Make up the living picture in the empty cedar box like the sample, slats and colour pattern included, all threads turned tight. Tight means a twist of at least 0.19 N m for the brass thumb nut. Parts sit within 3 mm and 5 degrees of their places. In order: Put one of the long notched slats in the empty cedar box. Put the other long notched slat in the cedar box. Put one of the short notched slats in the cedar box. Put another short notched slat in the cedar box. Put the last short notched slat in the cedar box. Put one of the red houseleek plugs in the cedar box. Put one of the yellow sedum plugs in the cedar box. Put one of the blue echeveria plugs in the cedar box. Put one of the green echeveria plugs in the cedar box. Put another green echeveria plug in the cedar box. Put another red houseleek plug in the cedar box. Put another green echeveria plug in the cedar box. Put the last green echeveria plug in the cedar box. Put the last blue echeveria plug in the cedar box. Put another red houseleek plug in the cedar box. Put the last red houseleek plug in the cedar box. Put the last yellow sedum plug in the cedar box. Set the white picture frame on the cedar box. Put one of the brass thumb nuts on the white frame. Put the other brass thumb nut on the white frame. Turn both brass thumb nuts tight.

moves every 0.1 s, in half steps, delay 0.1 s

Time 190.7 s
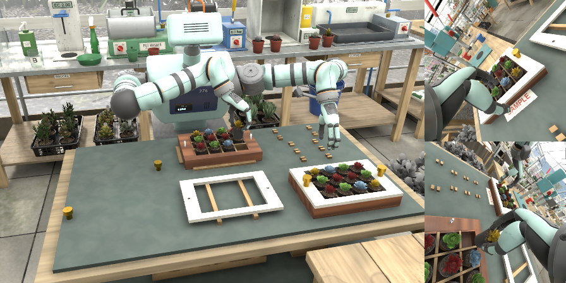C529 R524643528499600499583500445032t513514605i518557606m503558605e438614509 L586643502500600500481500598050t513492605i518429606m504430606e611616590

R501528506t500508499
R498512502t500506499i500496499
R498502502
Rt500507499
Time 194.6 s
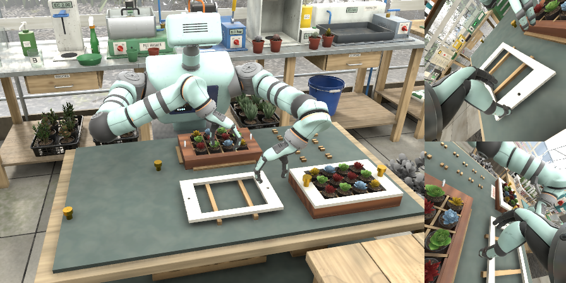C529 R507647503500600501597500476059t512504605i518575606m504575605e419631507 L541654469499600501598500521058t512496605i518425606m504426605e576631540

R434496410498464502500e475524505 L499512504
R432498410498464502500 L501502504
R432500410498464502500
R437504415498466502500
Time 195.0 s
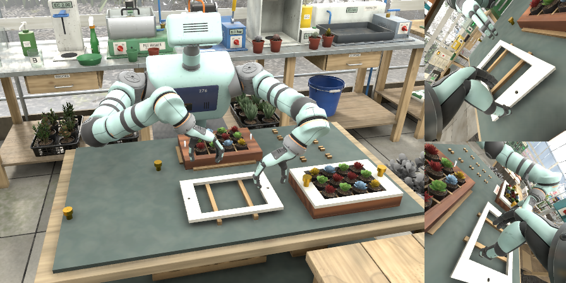C529 R493647482500600500600500503059t512504605i518575606m504575605e412636508 L541657469500600500598500521058t512496605i518425606m504426605e576634540

R453522436498474500500
R471542462498484502500
R485540483
R494528497
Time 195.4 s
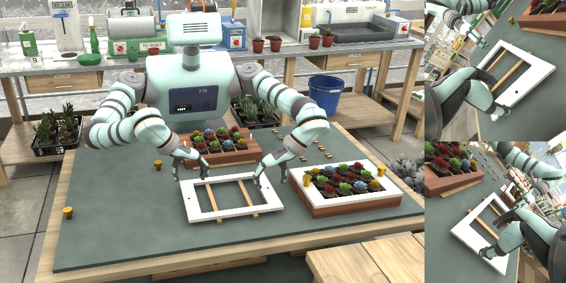C529 R484652470501600500598499520059t512504605i518575606m504575605e413638508 L541657469500600500598500521058t512496605i518425606m504426605e576634540

R500512502
R501502504500500500500
hold
hold
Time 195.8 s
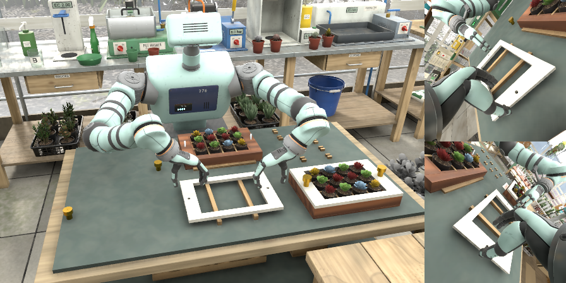C529 R483656469500600500598500520059t512504605i518575606m504575605e412640509 L541657469500600500598500521058t512496605i518425606m504426605e576634540

R500496502
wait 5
R501496504
hold
hold
hold
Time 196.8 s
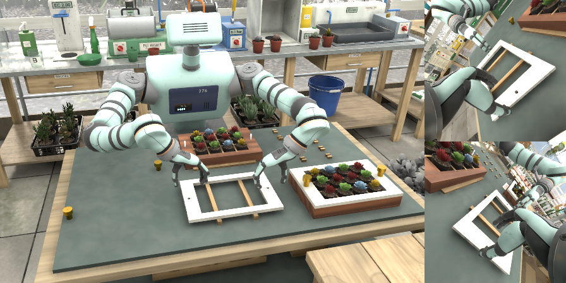C529 R484656469500600500598500520059t512504605i518575606m504575605e413640508 L541657469500600500598500521058t512496605i518425606m504426605e576634540

Lt500501500i500499500
Lt500504500i499496500m500510497
Lt500509500i497491500m500527485
Lt500512499i496488499m501533469
Lt500511498i496490498m501526465
hold
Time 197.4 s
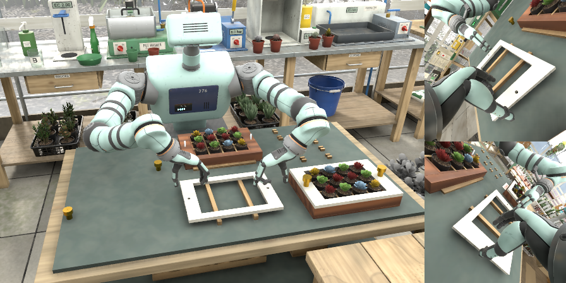C529 R484656469500600500598500520059t512504605i518575606m504575605e413640509 L541657469500600500598500521058t512506604i514414605m504457583e576634540

hold
Lm500501495
Lm500500496
Ri499501500m500499500
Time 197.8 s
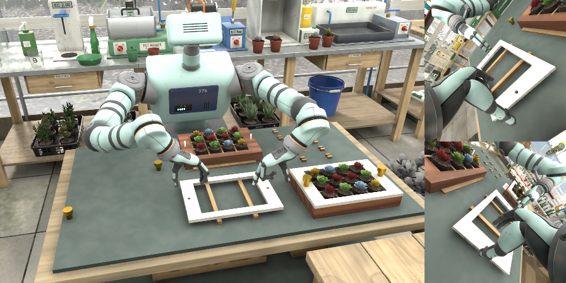C529 R484656469500600500598500520059t512504605i518575606m504575605e413640508 L541657469500600500598500521061t512511603i513411604m505464565e576634540

Rt500497500i498504500m500489497
Rt501491500i497509500m500471484
Rt501488499i496512498m501466469
Rt501489499i497509498m502474466
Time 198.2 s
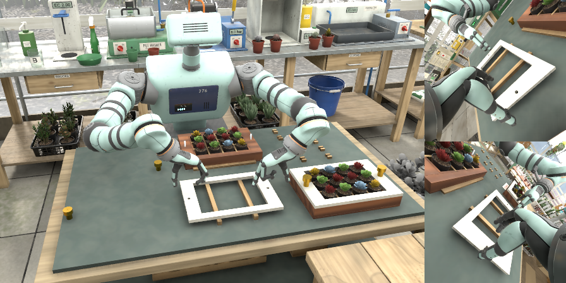C529 R484656469500600500598500520057t513498605i516582606m503554596e413640508 L541657469500600500598500521061t512511603i513411604m505464563e576634540

Rm501489476
Rt500497499i499503499
Rm500499495
Rm500500496
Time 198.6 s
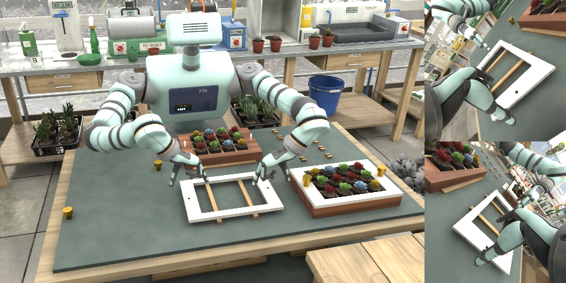C529 R484656469500600500598500520060t513490603i513589604m505536566e413640508 L541657469500600500598500521061t512511603i513411604m505464563e576634540

R500502502t500510501i500495501 L499500504t500490502i500505502
R500508502t500515501i500489501 L497506504t500484502i500511502
R498512502t500515501i500489501 L497512504t500485501i500511501
R497514504t499511500i499488500 L498514502t500490500i500512500
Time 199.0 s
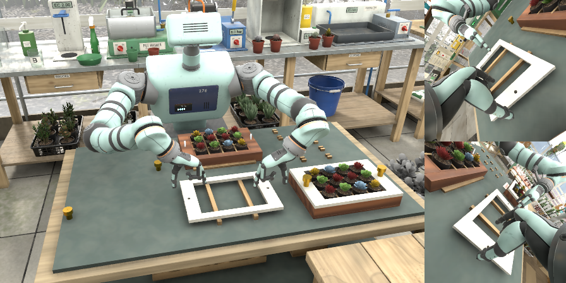C529 R484658469500600500598500520045t513501604i513580605m505536563e413641509 L540658469500600500598500521046t512500605i513419606m505464563e576634540

R497514504i499495500 L500514502t500497499i500510499
R498516502i500495500 L499516504t501487499i501513500m500500498
R500516502t500506500i500495500 L499516504t500498500i500501500m500500499
R500516502t502520497i502481498m500500498 L497514504t500491500i500509500
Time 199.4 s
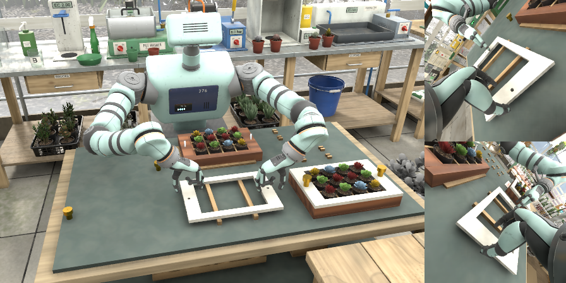C529 R483662469500600500598500520034t512508604i512573605m505536563e412643509 L540662469500600500598500521032t513492604i513431605m505464562e576637541

R498514502t501504500i501495500m501500500 L497514504t500503500i500497500
R497514504t500494500i500504500 L497514504i500498500
R499510504t499488501i499510501m500500501 L499508504500500498500
R500502502500498500500t499491500i499506500
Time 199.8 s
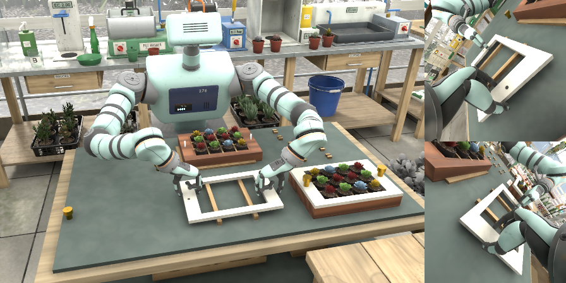C529 R483666469500600500598500520026t513513604i513567605m506536562e411646510 L540666469500600500598500521029t513490604i513432605m505464562e577639541

Rt500497500i500501500
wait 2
Rt500501500
Rt500504500i500497500 Lt500497500i500503500
Rt500506500i500495500 Lt500494500i500505500
Ri500495500
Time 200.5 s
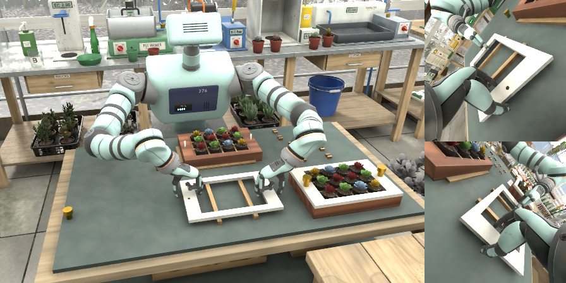C529 R483666469500600500598500521032t513509604i513570605m505536562e412646510 L540666469501600500598499521031t513491604i513431605m505464562e576639541

Rt500505500i500495500 Lt500495500i500505500
Rt500504500i500495500 Lt500496500i500505500
Rt500504500i500495500 Lt500496500i500505500
Rt500499500i500499500 Lt500498500i500503500
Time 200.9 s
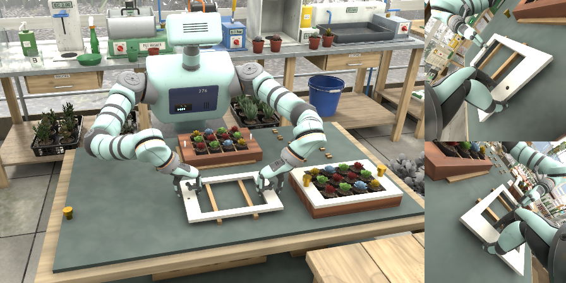C529 R483666469500600500598500521022t513515604i513563605m505536562e412646510 L540666469501600500598499521022t513484605i513437606m505464562e576639541

Rt500505499i500494499m500500499 Lt500492498i500509498m500500499
Rt501512498i501488497m500500497 Lt501486497i502515496m501500497
Rt501516497i502484496 Lt501485497i502516496
Rm500500497 Lt501484497i502517496m500500497
Rt501516496i502483496m500500497 Lm500500497
hold
Rt501516497m500500497 Lt501484496m500500497
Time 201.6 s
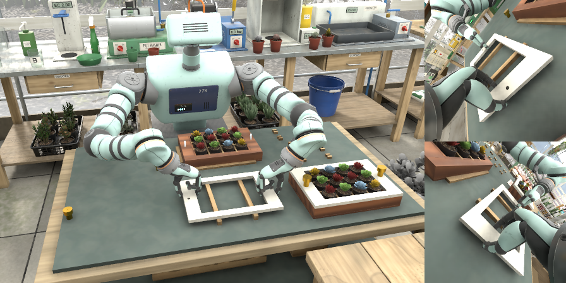C529 R483666469500600500598500521019t513517604i513561605m505536557e412646510 L540666469501600500598499521019t513483604i513439605m505464557e576639541

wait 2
Rm500500498 Lm500499498
R499488504 L500488502
R499472504 L500472502
R499452504m500501499 L499452504
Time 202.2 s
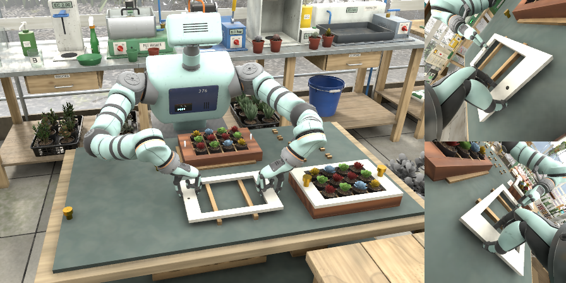C529 R483666469500600500598500521019t513517604i513561605m505537554e412646510 L540666469500600500598500521020t513483604i513439605m505463554e576639541

R499438504 L499438506
R497430518 L498432520
R496432544 L496432544
R493448568 L495448568
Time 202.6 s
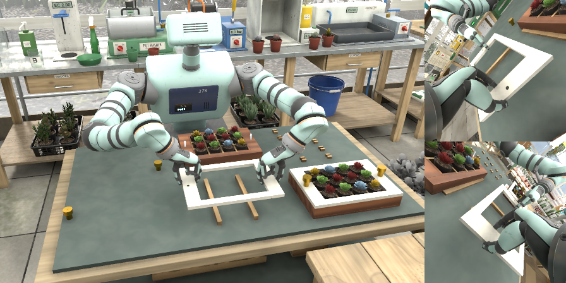C529 R483654471500600500598500521020t513517604i513561605m505537553e412638508 L540654471501600500598499521020t513483604i513439605m505463553e577633541

R492474584500500500500 L494474586
R492492594 L492492594
R492498596e463516513 L492498596
R492498596e467514512 L492498596
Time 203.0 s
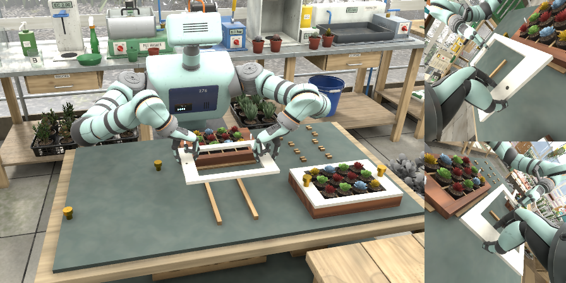C529 R482647488500600499598500521020t513517605i513561605m505537553e402637511 L538647488501600499598499521020t513483604i513439605m505463553e590633550

R492498596e469506512 L492498596
R492498596e473502511 L492498596
R492496596e478500510 L492496596
R490498596 L492498596
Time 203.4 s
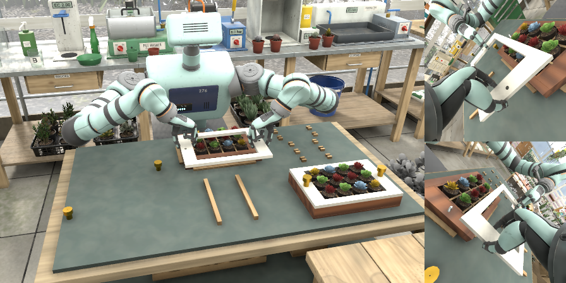C529 R480647508500600499598500521020t513517605i513561605m505537553e395638513 L536647508501600499598499521020t513483604i513439605m505463553e600634562

R490498594 L492498596
R491500592 L493502592
R492504586 L492506584
R494512564 L494512564
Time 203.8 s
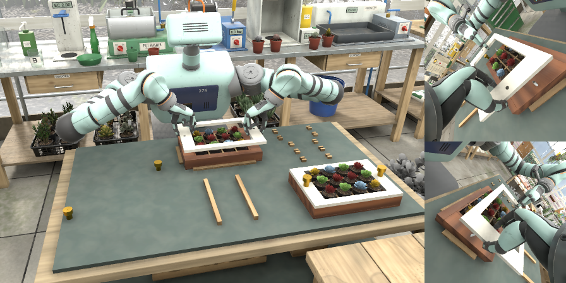C529 R478647529500600499598500521020t513517605i513561605m505537553e390635515 L534647528501600499598499521019t513483604i513439605m505463553e608632575

R498520532 L498520534
R500518510e502524500 L498518510
Re502518500
hold
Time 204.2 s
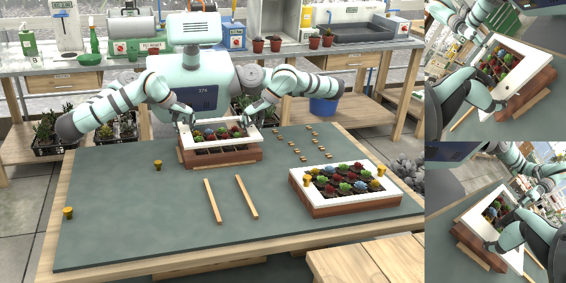C529 R477651537500600500598500521020t513517605i513561605m505537553e390637515 L534651537501600500598499521020t513483604i513439605m505463553e610632581

L499496504
hold
hold
R498498502
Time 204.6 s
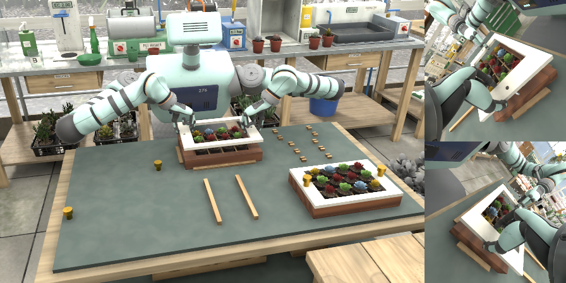C529 R477651537500600500598500521020t513517605i513561605m505537553e390637515 L534651537501600500598499521020t513483604i513439605m505463553e610632582

hold
hold
R500498502498500500500 L500500502498500500500
R500502500 L500502502
R500504500498500500500 L500504502498500502500
